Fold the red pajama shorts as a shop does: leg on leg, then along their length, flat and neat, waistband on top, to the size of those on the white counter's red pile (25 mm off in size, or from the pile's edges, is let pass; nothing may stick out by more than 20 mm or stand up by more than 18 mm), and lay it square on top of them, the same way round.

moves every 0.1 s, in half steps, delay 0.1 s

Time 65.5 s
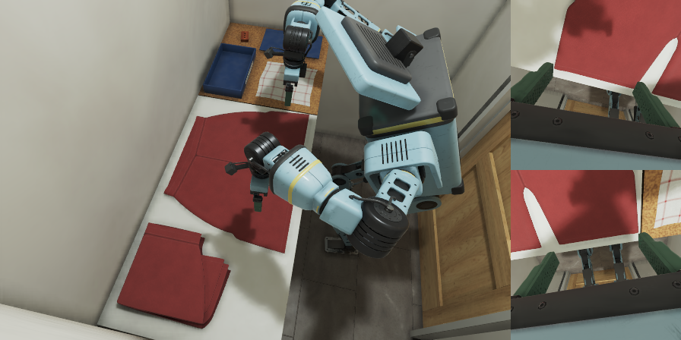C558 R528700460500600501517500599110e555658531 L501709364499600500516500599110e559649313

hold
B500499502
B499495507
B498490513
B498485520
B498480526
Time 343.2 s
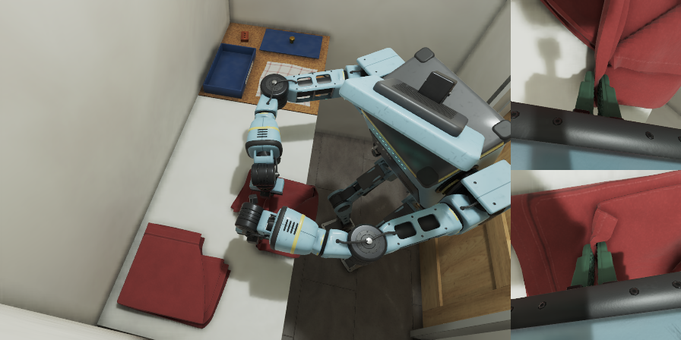C558 R510758390514597522597491477007e513693453 L499755346512599512597491478007e567698321

R476502505 L481500506
R478502506 L482500504500500503500
R482502504 L483500503500500503500
R483502503 L486502502500500503500
R486502502 L488500503
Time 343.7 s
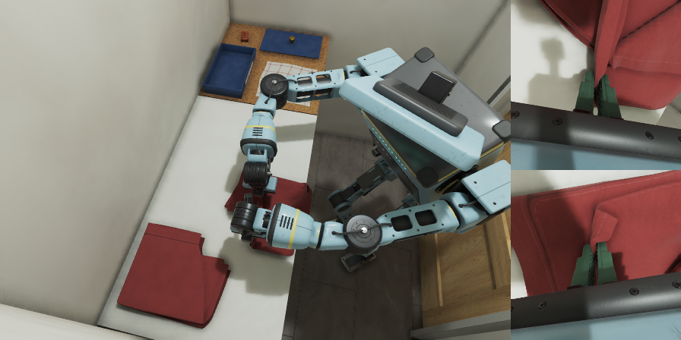C558 R505758391514597522597491477007e513693453 L495755346509599512597494478007e566697327

hold
hold
L500502500
hold
hold
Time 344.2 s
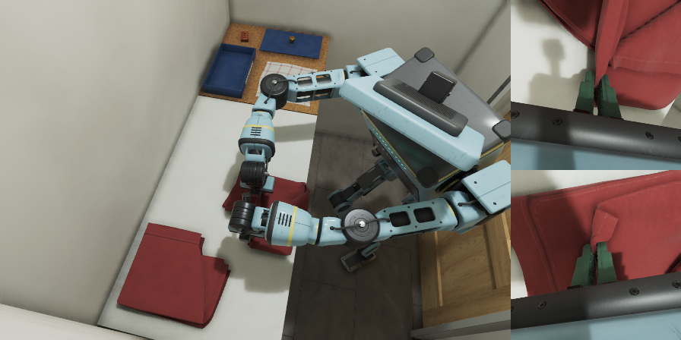C558 R503758391514597522597491477007e513693453 L493755347508599512597495478007e565696330

hold
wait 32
R497498500500500500510 L497500500500500500508
R494496501500500500516 L494500501500500500516
R494494501 L493498503
R497492500500500500505 L493498503500500500505
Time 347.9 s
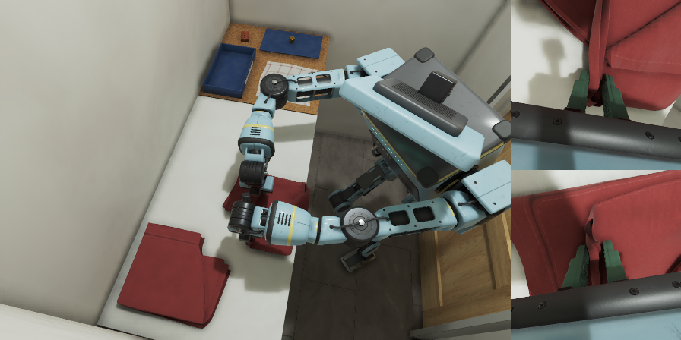C558 R502758392514597522597491477023e513693453 L492755347508599512597495478023e564696333

R497490500
R497488500 L497498500
R494484501498500503500 L496490499499500502500
R494480501496500505500 L494480501
R499476502496500505500 L497474500499500504500
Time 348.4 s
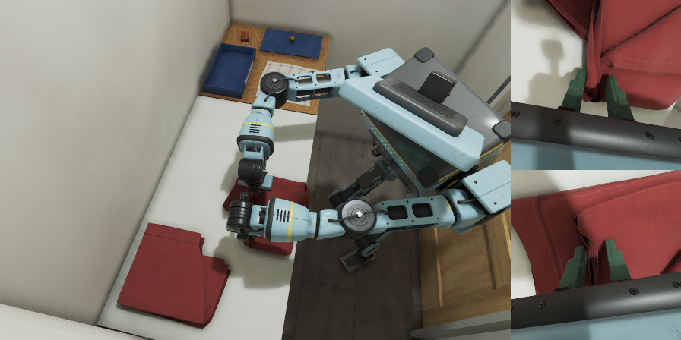C558 R501754392512597521597493477028e513691455 L491753347508599512597495478028e564694337

R500472500498500503497 L500472503499500504497
R504470498498500503497 L505474496
R510474497496500505496 L508474499499500502497
R517480497498500506500 L517478497
R525482493499500504494 L526482494500500503494e515494435
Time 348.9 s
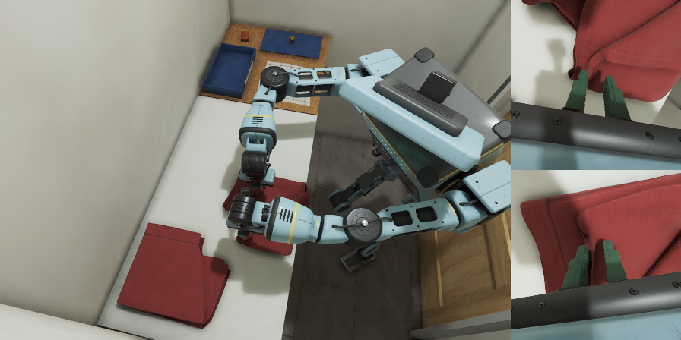C558 R502747392508598518597496477022e513687457 L492746347505599511597498478022e566692325

R533488492498500503500 L533490489500500503500
R536496491498500503496 L537496490499500502496
R533502492498500503500 L536504494499500502500
R530506492498500503500 L530506492
R518506496e500494503 L516504495
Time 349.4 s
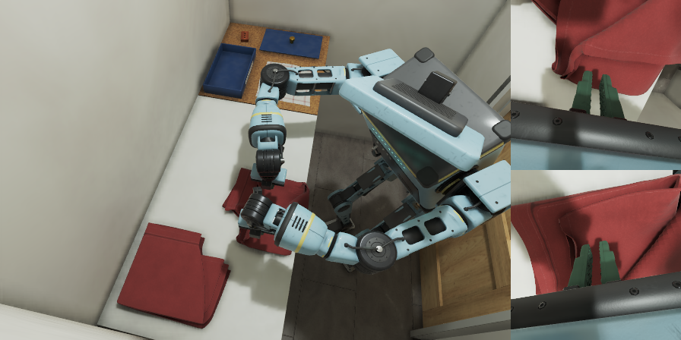C558 R511745390504599516597499477012e513686457 L501744345502599510597500478012e572693309

R506502499 L506500499
hold
R500500500500500500500
R499500502 L501500498
R501498508 L511498498501502506500
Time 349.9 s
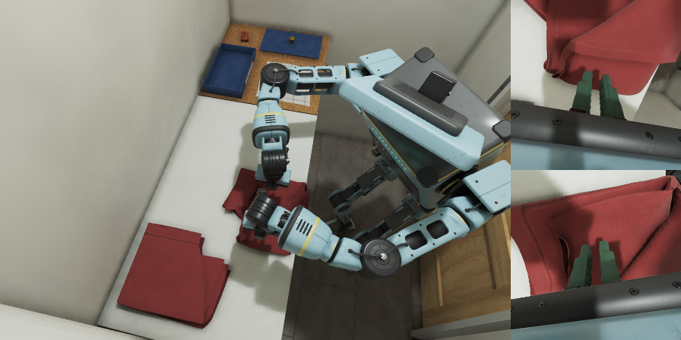C558 R513746389504599515597500477012e513685457 L503744345503599510597500478012e572693308

R503498517500502500500 L526496499502502511504
R504496522 L534494497501500513500
R503496527500502500500 L538496498502500514505
R502496531 L540496499504502515500
R503496534500502500500 L543496499503502517504e542502446
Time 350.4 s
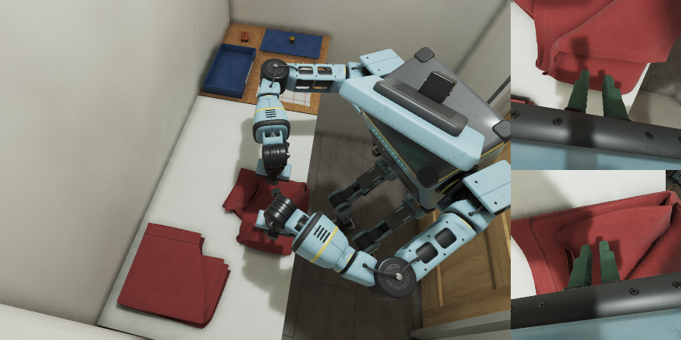C558 R513745396504599515597500476012e513685464 L512743344490599512596513477019e581695294

R504496535500502500500 L544494500504502518500e546502447
R505494538501502498500 L546496501503502520504e544504453
R505494541501504498500 L544498500505502521500
R507496542 L543500502505502521504
R507494542500502500500 L542498503504502522500
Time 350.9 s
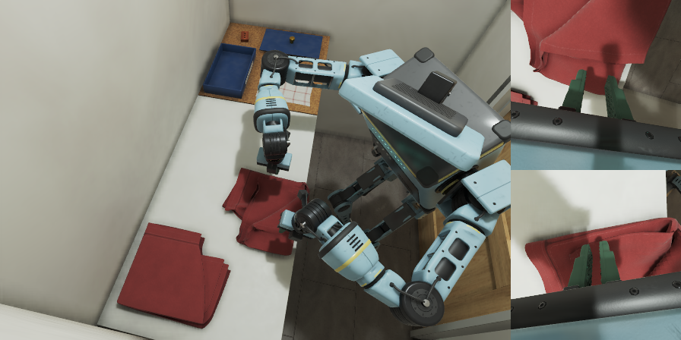C558 R515743406505599515596500473012e514684475 L524742345471594515592532476031e594697281

R505494544502502501500 L539498504504502522504
R504494545502504501500 L536500504505502524500
R504494545 L531502505505502524504
R504494545501502498500 L529508508504500525500
R506494546501502498503 L527514510504498525505
